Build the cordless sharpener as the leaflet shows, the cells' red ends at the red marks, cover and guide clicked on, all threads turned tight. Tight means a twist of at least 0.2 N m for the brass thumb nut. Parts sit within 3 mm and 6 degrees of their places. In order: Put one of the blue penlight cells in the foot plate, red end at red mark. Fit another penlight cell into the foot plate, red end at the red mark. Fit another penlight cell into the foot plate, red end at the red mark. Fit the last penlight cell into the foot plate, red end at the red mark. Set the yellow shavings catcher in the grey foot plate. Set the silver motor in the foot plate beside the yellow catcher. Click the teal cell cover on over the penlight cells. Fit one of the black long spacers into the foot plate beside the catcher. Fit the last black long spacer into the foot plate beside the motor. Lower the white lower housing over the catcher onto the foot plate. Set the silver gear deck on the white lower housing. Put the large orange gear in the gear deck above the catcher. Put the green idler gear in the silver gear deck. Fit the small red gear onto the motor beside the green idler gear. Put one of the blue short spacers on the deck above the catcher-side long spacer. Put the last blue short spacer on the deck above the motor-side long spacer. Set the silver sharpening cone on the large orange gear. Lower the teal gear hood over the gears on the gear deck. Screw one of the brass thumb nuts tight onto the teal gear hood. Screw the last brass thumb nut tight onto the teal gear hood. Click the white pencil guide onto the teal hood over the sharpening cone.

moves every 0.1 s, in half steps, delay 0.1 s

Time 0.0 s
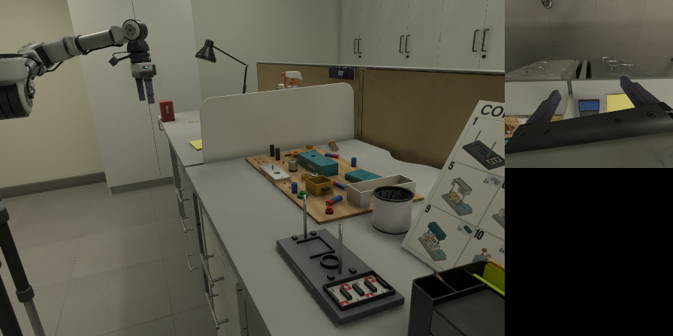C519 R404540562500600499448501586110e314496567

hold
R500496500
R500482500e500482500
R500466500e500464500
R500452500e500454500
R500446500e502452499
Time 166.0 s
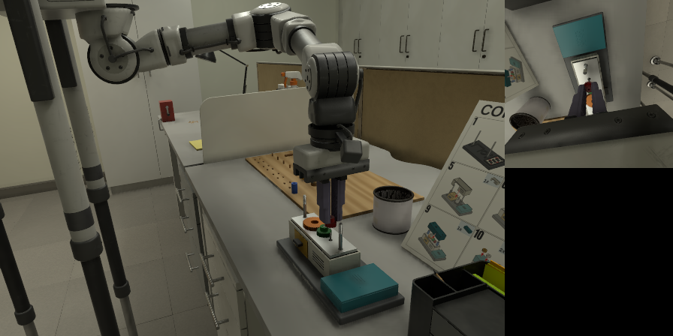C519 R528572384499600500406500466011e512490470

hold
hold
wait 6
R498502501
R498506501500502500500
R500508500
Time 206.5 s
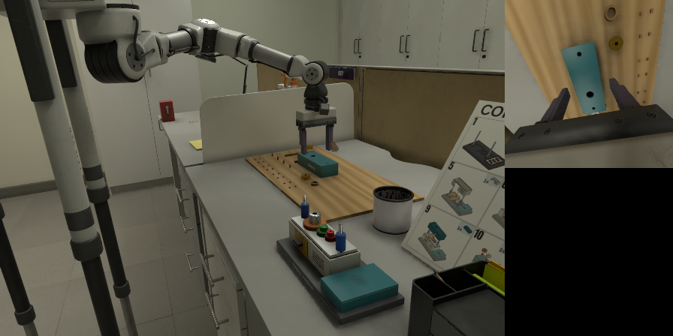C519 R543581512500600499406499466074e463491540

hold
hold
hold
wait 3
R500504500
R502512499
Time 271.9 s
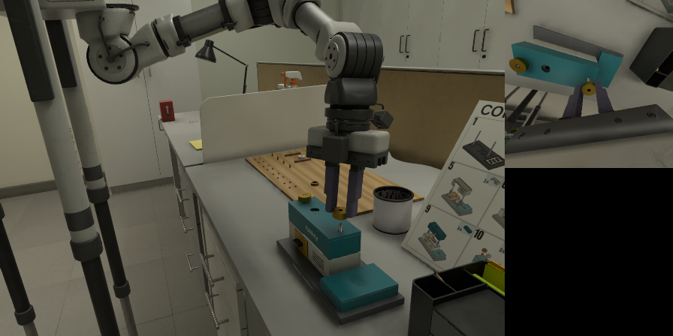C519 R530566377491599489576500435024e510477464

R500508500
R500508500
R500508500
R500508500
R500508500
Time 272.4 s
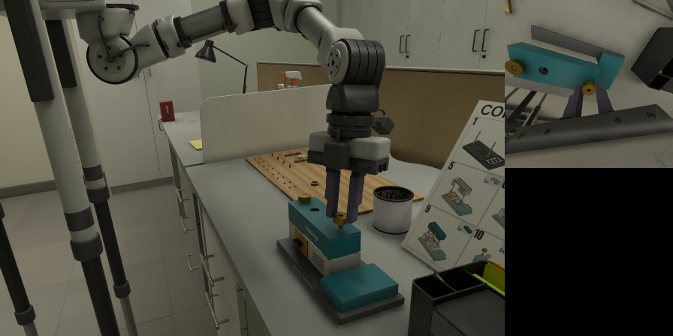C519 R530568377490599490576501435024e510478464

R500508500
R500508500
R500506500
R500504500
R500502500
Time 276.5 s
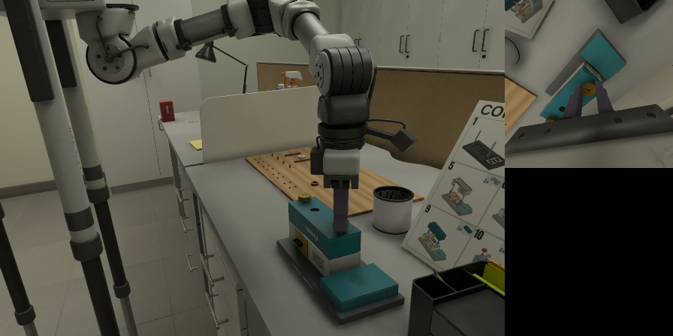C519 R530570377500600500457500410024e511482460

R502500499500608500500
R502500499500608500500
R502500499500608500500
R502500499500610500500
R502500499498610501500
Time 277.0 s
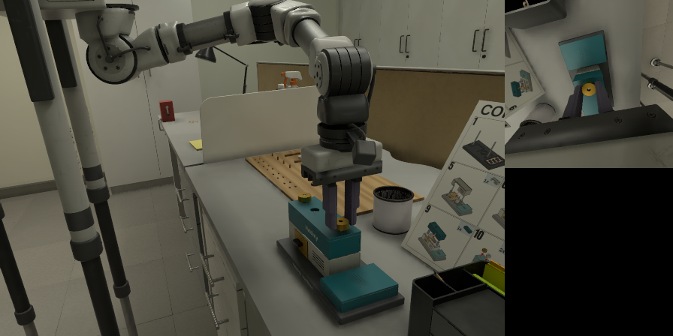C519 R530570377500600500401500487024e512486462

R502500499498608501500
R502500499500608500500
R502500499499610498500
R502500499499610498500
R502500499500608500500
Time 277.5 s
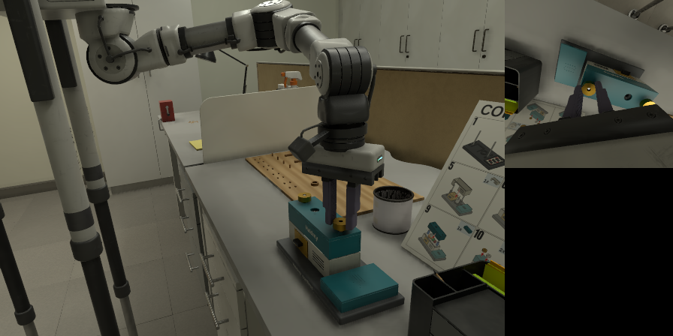C519 R530570377499600500436500576024e512490463

R502500499500608500500
R502500499500608500500
R502500499499610498500
R502500499499610498500
R502500499500608500500
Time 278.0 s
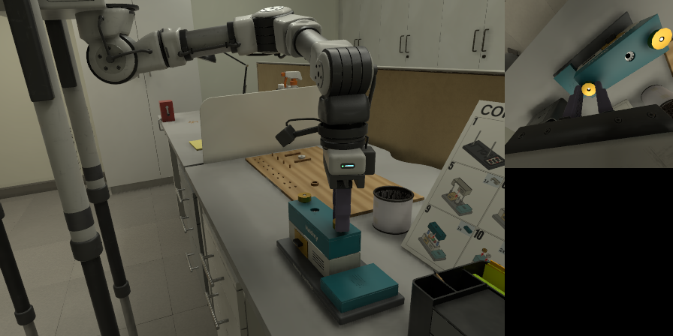C519 R530570377499600500529500596024e513493464

R502500499500608500500
R502500499499608498500
R502500499499602498510
R502500499500566500508
hold
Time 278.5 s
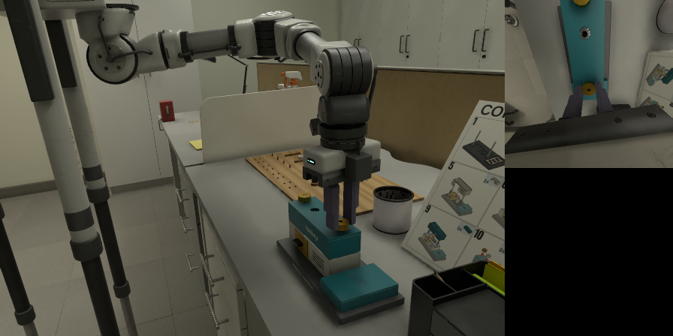C519 R530570377499600500592501539024e513495464

hold
hold
hold
R498500501500492500500
R498500501500458500500
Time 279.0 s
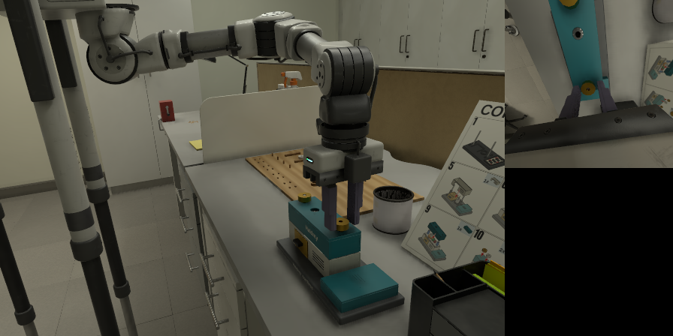C519 R530570377499600500592501540032e513495464

R500500500500418500500
R500500500500398500500
R500500500500394500500
R500500500500394500500
R500500500500394500500
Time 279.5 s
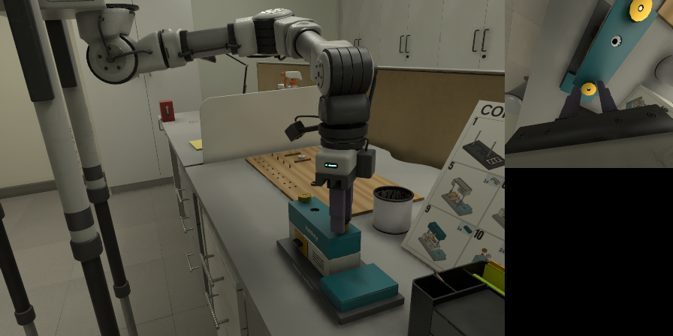C519 R530570377499600500520500598032e513493464

R500500500500394500500
R500500500500394500500e498484496
R500500500500394500500
R500500500500394500500
R500500500500394500500
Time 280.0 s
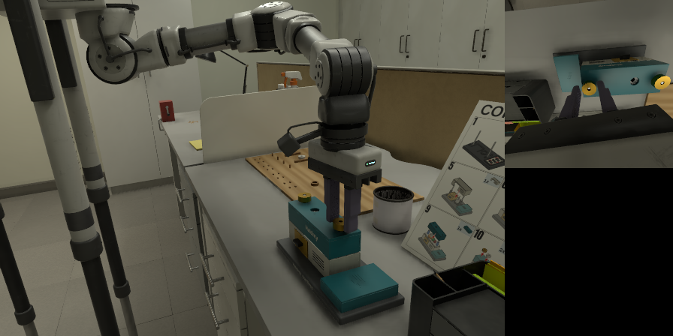C519 R530570377500600500437500578032e512490463

R500500500500394500500
R500500500500394500500
R500500500500394500500
R500500500500394500500
R500500500500394500500
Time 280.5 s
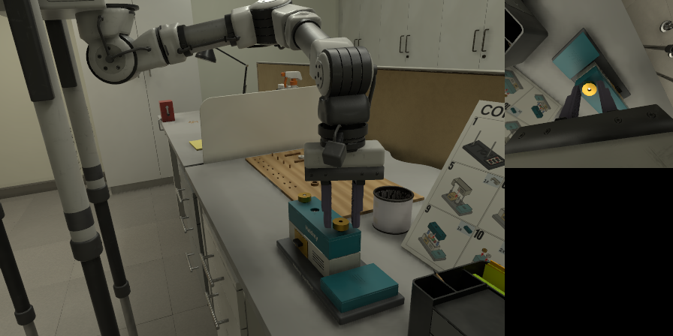C519 R530570377500600500400500492032e512487462

R500500500500394500500
R500500500499394498500e496478495
R500500500499394498500
R498500501500394500500
R500500500500394500500
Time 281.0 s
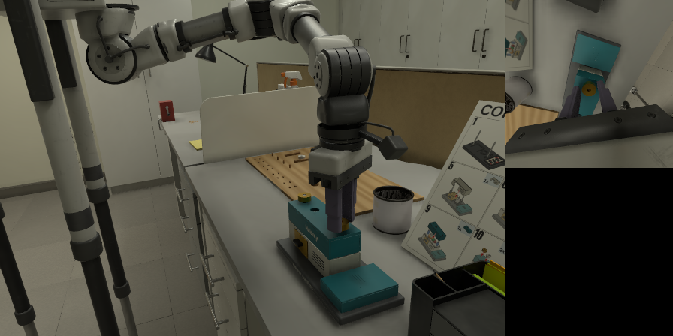C519 R530570377500600500451500413032e511482460

R500500500500394500500
R500500500500394500500
R500500500500394500500
R500500500500394500500
R500500500500394500500
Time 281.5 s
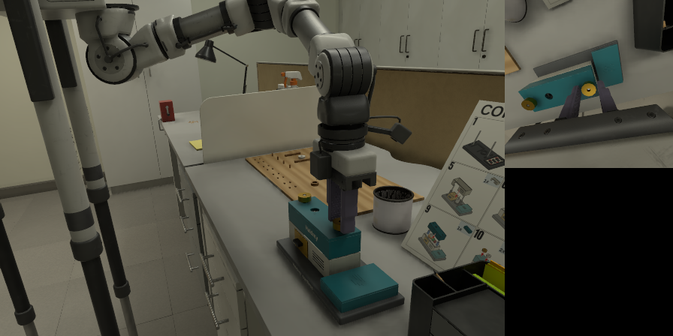C519 R530571377500600501544501410032e510478458

R500500500500394500500e493474488
R500500500500394500500
R499500498500394500500
R498500501500402500500
R500500500500438500500
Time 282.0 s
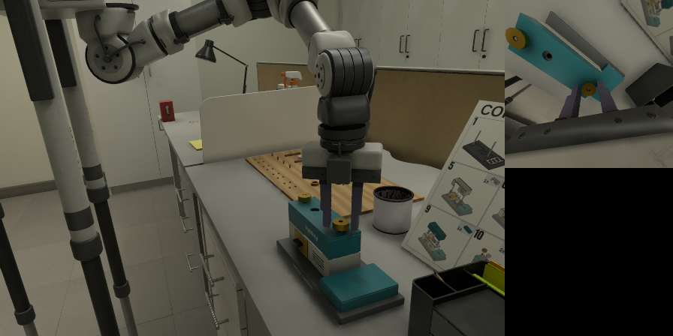C519 R530570377499600500599501484032e508472455

R500500500500476500500
hold
R500500500500500500489
hold
hold
hold
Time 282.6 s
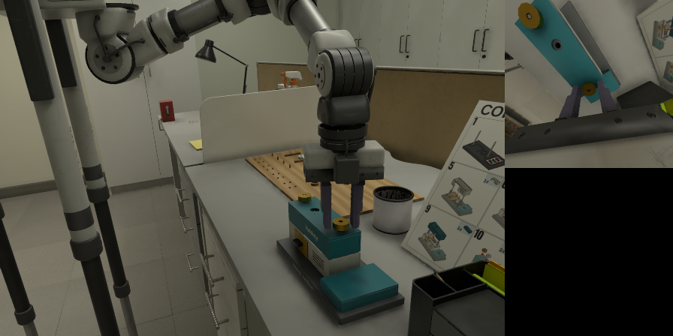C519 R530570377499600500600501495028e508471455

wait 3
R500500500500500500494
hold
hold
R500500500500546500500
R500500500500594500500
R500500500500612500500
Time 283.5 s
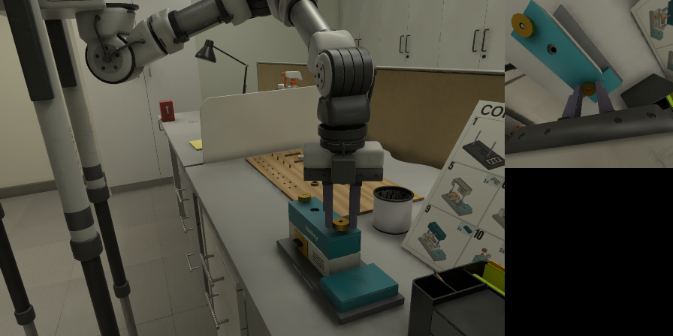C519 R530570377499600501593501463025e509473456

R500500500500612500500
R500500500500614500500
R500500500500614500500
R502500499500614500500
R502500499500612500500
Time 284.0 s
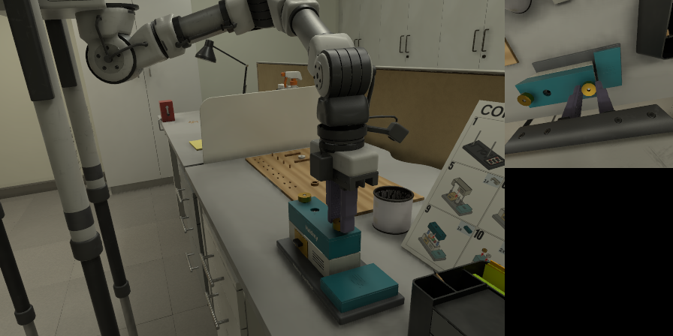C519 R530571377500600501515501401025e510479459

R502500499500612500500
R502500499500614500500
R502500499500614500500
R502500499498614501500
R502500499498614501500
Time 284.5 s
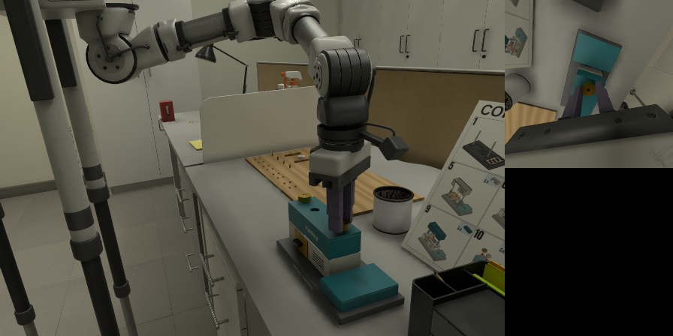C519 R530571377500600500423500437025e512484461

R502500499500614500500
R502500499500612500500
R502500499500612500500
R502500499499614498500
R502500499500614500500
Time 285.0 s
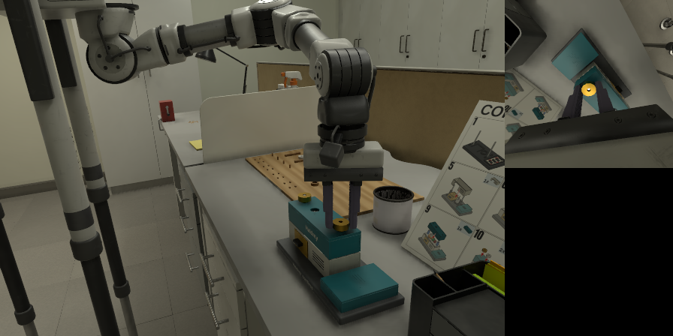C519 R530571377500600500410500544025e512489463

R502500499500614500500
R502500499500614500500
R502500499500614500500
R502500499500612500500
R502500499500612500500
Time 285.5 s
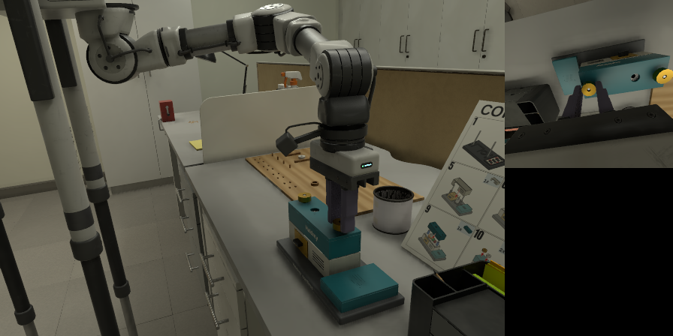C519 R530571377499600500493500600025e513492463

R502500499500614500500
R502500499500614500500
R502500499500614500500
R502500499499614498500
R502500499497606499510
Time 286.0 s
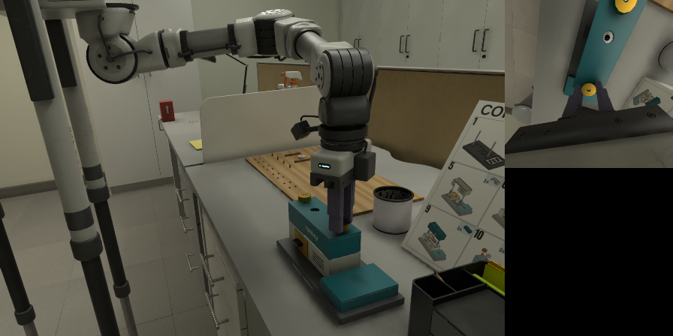C519 R530571377499600500576500565025e513494464

R502500499500566500507
R502500499500526500500
R500500500
R498500501500492500500
R498500501500456500500
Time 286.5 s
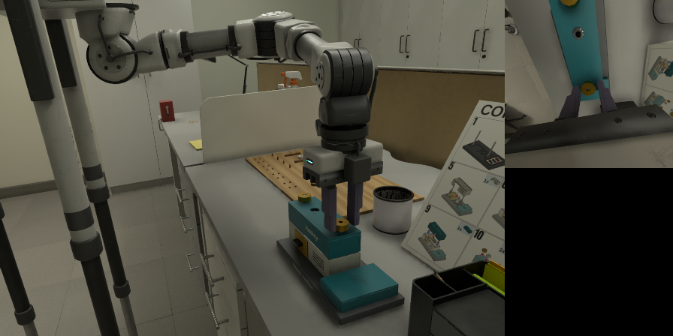C519 R530571377499600500591501541032e513495464

R500500500500418500500
R500500500500398500500
R500500500500394500500
R500500500500394500500
R500500500500394500500
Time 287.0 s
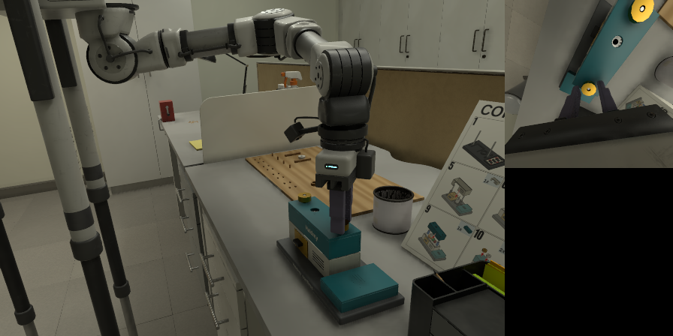C519 R530571377499600500528500596032e513493464

R500500500500394500500
R500500500498394501500
R500500500498394501500
R500500500500394500500e498486496
R500500500500394500500
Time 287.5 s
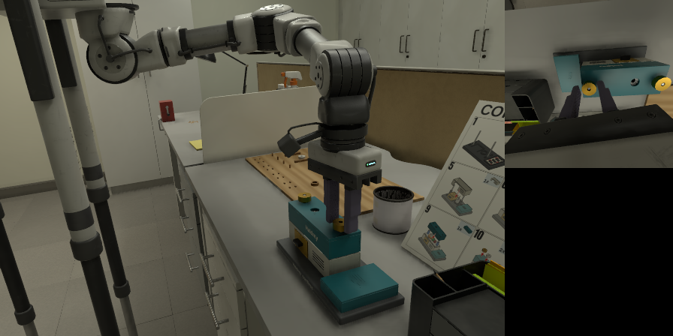C519 R530571377499600500436500577032e512491463

R500500500500394500500
R500500500500394500500
R500500500500394500500
R500500500500394500500
R500500500500394500500e497482497
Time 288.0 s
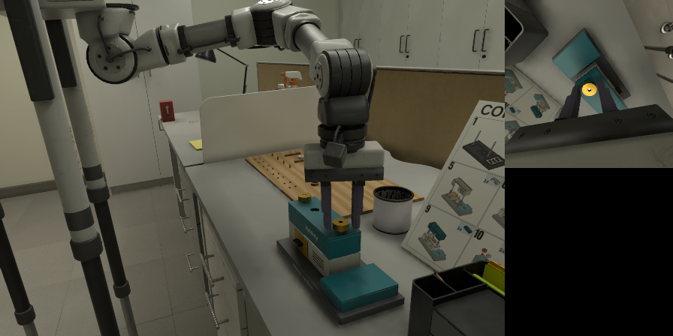C519 R530571377500600500400500491032e512488462

R500500500500394500500
R500500500500394500500
R500500500500394500500
R500500500500394500500
R500500500500394500500
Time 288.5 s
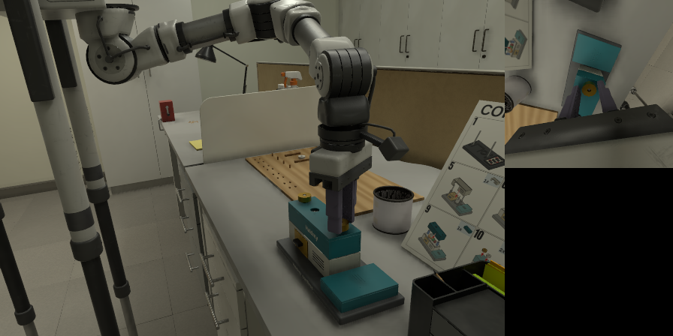C519 R530571377500600501452500412032e511484461

R500500500500394500500
R500500500500394500500
R500500500500394500500e493474490
R499500498500394500500
R498500501500394500500
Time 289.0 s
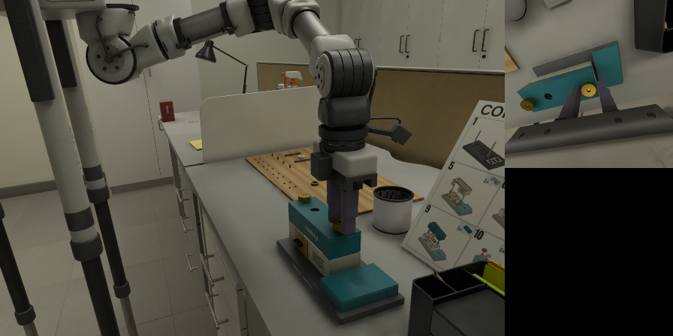C519 R530571377499600500545501411032e510478458

R500500500500394500500
R500500500500394500500
R500500500500394500500
R498500501500400500500
R500500500500436500500
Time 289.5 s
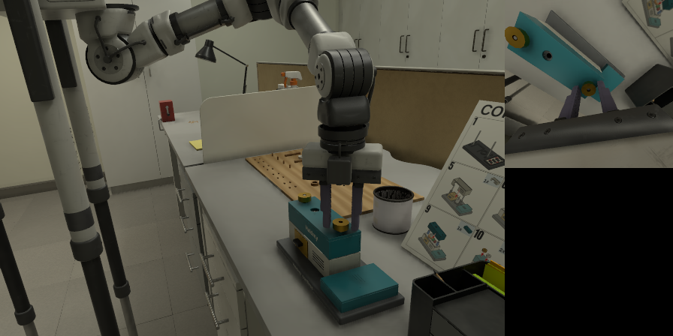C519 R530571377499600500599501486032e508473455

hold
R500500500
R500500500500500500489
hold
hold
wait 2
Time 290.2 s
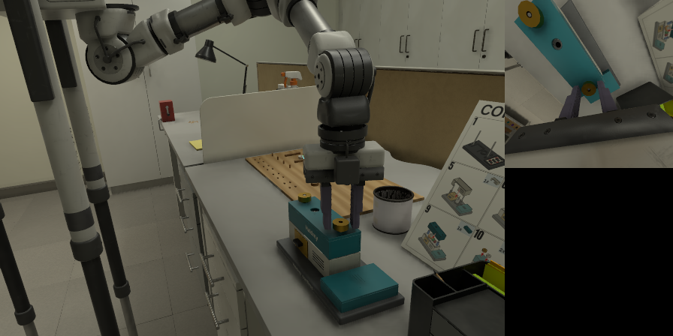C519 R530571377499600500600501497025e508472455

hold
R500500500500500500495
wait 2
R500500500500544500500
R500500500500588500500
R500500500500604500500
R500500500500604500500
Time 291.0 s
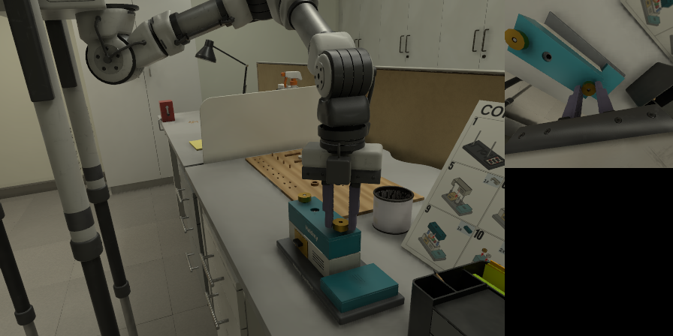C519 R530571377499600500586501449025e509475457

R500500500500606500500
R500500500500606500500
R502500499500606500500
R502500499500606500500
R502500499500606500500
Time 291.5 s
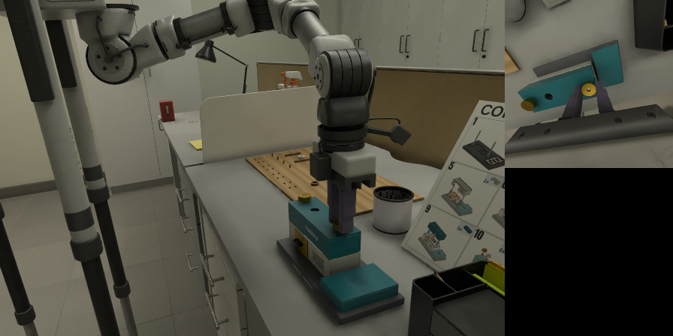C519 R530571377499600501506501400025e511481459

R502500499500606500500
R502500499500606500500
R502500499499606498500
R502500499497606499500
R502500499498606501500
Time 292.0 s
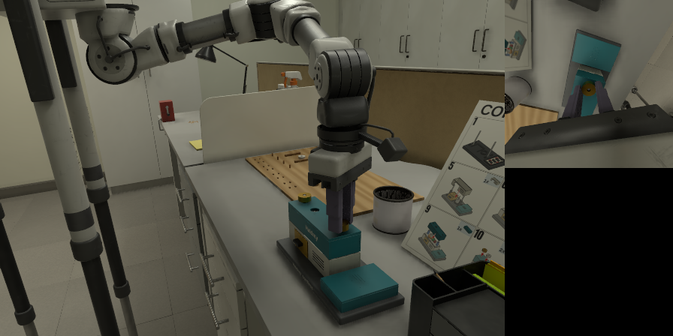C519 R530571377500600500421500438024e512485461

R502500499500606500500
R502500499500606500500
R502500499500606500500
R502500499499606498500
R502500499499606498500
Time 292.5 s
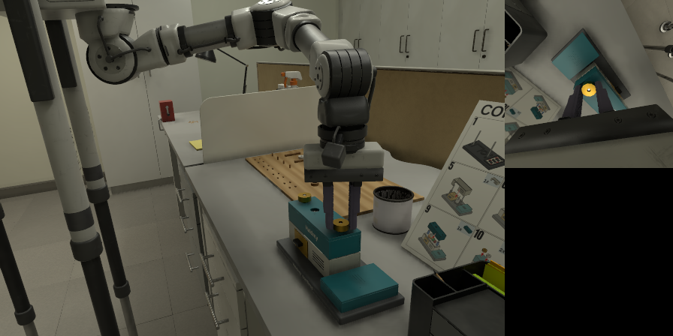C519 R530571377499600500405500530024e512489463

R502500499500608500500
R502500499500608500500
R502500499500606500500
R500500500500606500500
R500500500500606500500
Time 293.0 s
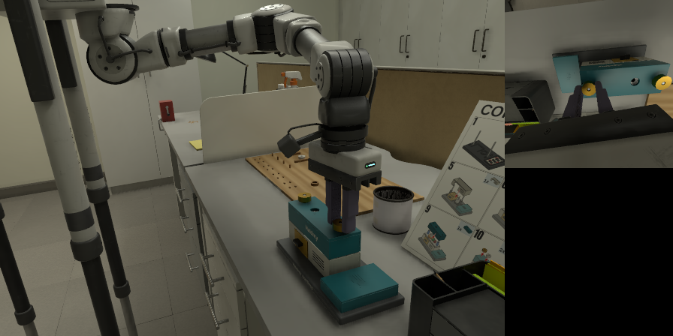C519 R530571377499600500472500596024e513492463

R500500500500606500500
R500500500500606500500
R500500500500606500500
R500500500500606500500
R500500500500606500500
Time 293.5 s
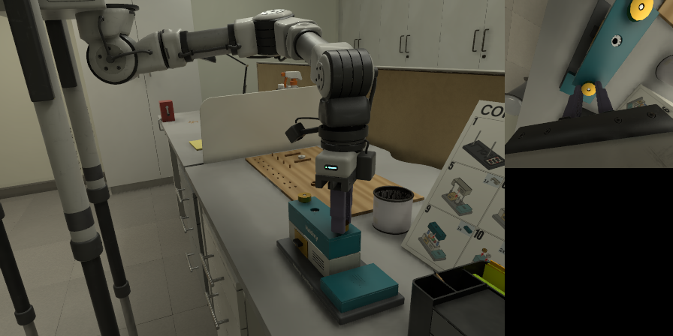C519 R530571377499600500564500577024e513494464

R500500500500600500510
R501500502500564500508
hold
hold
R500500500
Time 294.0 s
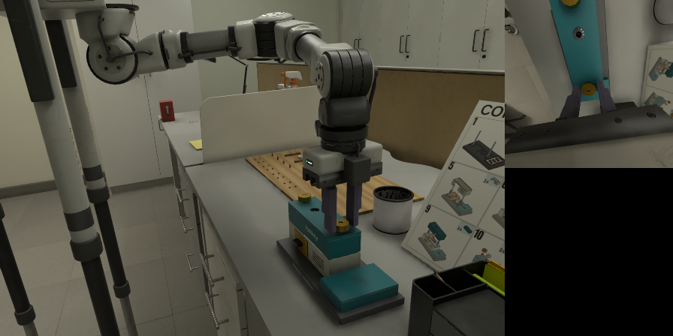C519 R530571377499600500592501539032e513495464

hold
R499500498500492500500
R500500500500458500500
R500500500500418500500
R500500500500398500500
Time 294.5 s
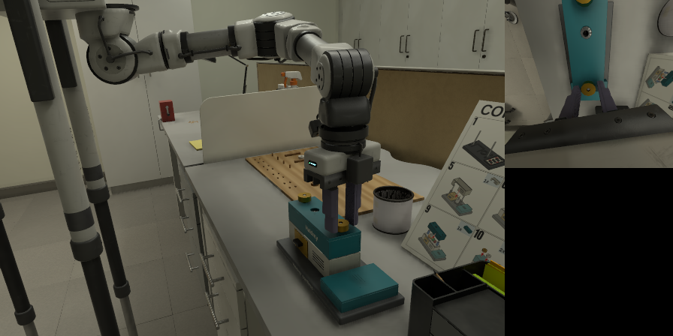C519 R530571377499600500576501565032e513495464

R500500500500394500500
R500500500500394500500
R500500500500394500500
R500500500500394500500
R500500500500394500500
